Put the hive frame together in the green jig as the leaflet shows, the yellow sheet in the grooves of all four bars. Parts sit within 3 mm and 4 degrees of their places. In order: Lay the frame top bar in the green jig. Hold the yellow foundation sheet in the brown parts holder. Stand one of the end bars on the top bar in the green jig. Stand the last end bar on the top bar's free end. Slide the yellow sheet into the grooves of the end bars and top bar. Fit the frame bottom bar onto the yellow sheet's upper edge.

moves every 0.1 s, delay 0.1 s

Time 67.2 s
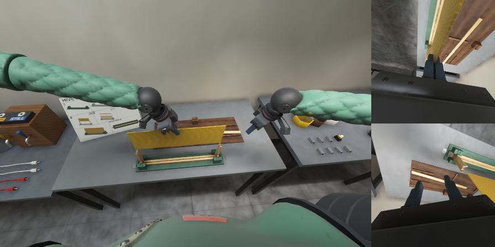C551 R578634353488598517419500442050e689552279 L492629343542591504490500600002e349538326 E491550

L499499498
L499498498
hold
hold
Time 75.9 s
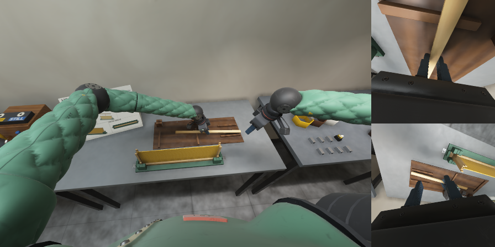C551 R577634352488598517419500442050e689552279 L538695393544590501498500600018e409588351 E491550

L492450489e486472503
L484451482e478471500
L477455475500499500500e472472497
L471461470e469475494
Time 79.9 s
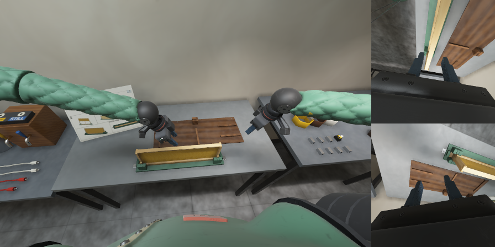C551 R578634352488598517419500442050e690552279 L488640342544590504491500600041e348546325 E491550

L508447500
L508448500
L507450499
L505460499e506478499
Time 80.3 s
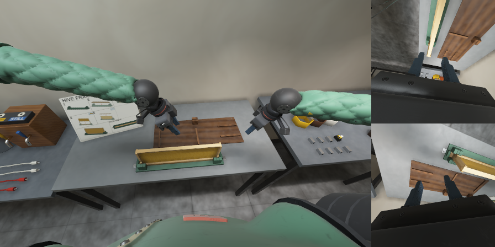C551 R578634352488598517419500442050e690552279 L492618343544590504491500600041e349532324 E491550

L504472499e505484500
L502484499
hold
hold
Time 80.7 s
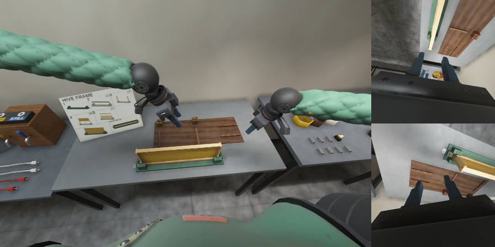C551 R578634353488598517419500442050e690552279 L494607343544590504491500600041e349523323 E491550

hold
hold
hold
hold
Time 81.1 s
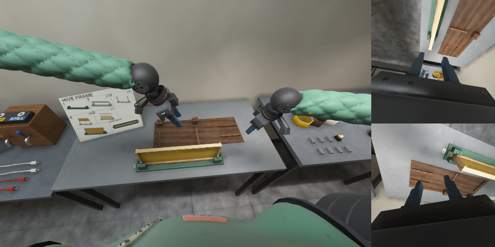C551 R578634352488598517419500442050e690552279 L494607343544590504491500600041e350523322 E491550

L499499498
hold
hold
hold
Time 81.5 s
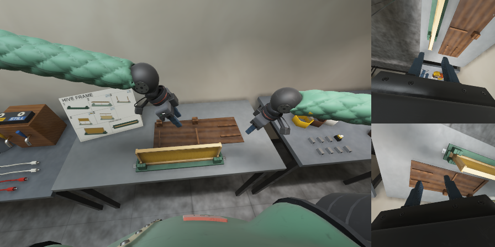C551 R578634352488598517419500442050e690552279 L494607343544590504491500600041e349523322 E491550

hold
hold
hold
hold
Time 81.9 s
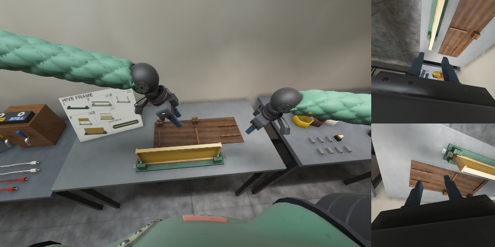C551 R578634352488598517419500442050e690552279 L494607343544590504491500600041e349523322 E491550

done
